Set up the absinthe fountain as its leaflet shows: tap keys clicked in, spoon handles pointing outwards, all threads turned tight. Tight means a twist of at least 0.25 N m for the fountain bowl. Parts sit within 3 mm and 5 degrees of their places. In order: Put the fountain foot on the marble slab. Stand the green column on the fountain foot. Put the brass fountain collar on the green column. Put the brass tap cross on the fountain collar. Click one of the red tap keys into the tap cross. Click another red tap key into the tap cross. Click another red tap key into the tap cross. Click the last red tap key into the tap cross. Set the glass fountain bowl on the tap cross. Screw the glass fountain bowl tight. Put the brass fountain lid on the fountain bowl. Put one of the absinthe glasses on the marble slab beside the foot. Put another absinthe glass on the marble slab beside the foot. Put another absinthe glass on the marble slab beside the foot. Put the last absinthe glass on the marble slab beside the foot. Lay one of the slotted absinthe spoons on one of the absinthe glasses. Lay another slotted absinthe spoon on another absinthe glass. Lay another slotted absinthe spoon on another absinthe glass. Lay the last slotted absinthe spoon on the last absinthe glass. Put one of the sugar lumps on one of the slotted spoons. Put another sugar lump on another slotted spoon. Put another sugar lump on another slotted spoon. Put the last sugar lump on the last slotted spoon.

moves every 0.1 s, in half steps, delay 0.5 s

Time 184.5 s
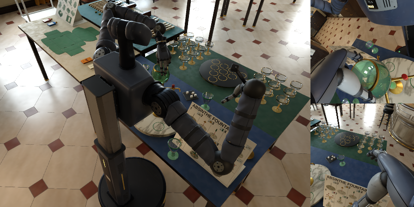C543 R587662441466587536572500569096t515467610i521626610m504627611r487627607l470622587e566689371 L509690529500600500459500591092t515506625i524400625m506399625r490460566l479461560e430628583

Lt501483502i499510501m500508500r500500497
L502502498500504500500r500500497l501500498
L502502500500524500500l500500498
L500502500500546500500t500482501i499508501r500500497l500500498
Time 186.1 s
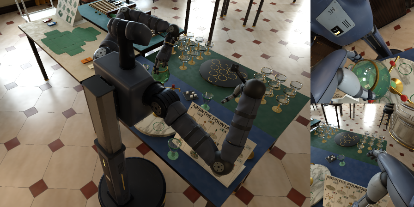C543 R587662441466587536573500569096t515467610i521626610m504627611r487627607l470622587e566689371 L509690529501600500564500577084t516502625i524403625m506404626r490459557l478459552e462636582

L500502498502602502500e525448455
L500500498502598500500e517470470
L500500500500582502500
L500502500500562502500t498484501r500499500e506498495
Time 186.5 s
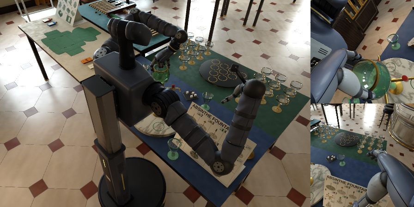C543 R587662441466587536573500569096t515467610i521626610m504627611r487627607l470622587e567689371 L509690529501600500597499522084t516502625i524403625m506404626r490458556l478458551e472634576

L500502500500534500500
hold
L498500498500502500500
hold
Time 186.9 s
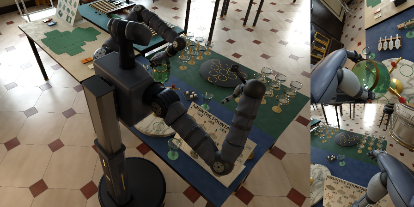C543 R587662441465587536572500569096t515467610i521626610m504627611r487627607l470622587e566689371 L509690529501600500587500451084t516502625i524403625m506403626r490458556l478458551e478625568

Lt499488501i499507501m501506500
L500502500500496500500t499496501i500502501m500502500
L500502500500494500500t500501500i500499500m500499500
Lt500502500i500498500m500498500
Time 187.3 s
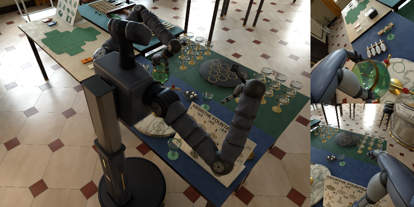C543 R587662441466587536573500569096t515467610i521626610m504627611r487627607l470622587e566689371 L509690529500600500570500428084t515502625i524403625m506403626r490457556l478458551e478625568

L500502498500494500500t501503500i499497500m500497500
L498500500500476500500t500504500i499497500m500496500
L498500500500454500500t500502500i500497500
L500500500500428500500t500502500m500498500r500501502l500501502e492498505
